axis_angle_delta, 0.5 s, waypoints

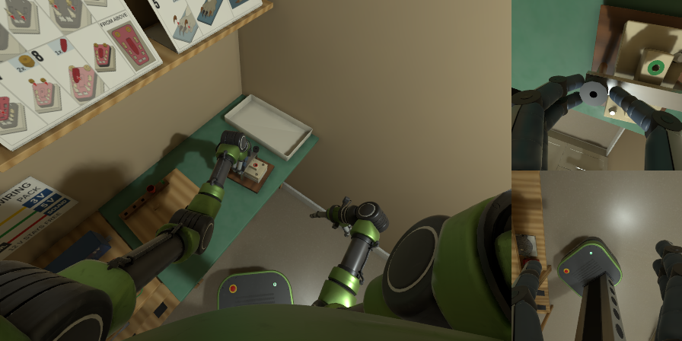R 326 -332 107, 6 -4 -100, -54 -84 0, 126, tips 0 -75 146, 12 74 147, -12 74 147. L 613 11 132, -13 8 -99, 84 -52 -16, 29, tips 0 23 145, 12 -22 147, -12 -22 147. Base. Camera 100 -7 970, 50 -5 -86, -9 -100 0

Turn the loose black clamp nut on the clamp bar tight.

right position: 0.0 0.0 0.0
left position: -0.4 -0.1 -0.1; rotation: 0.01 0.01 -1.00 48.2; gripper: 0.9; thumb: 0.0 -1.0 -0.2; index: 0.0 0.8 -0.2; middle: 0.0 0.8 -0.2
base: 0.0 0.0 0.0
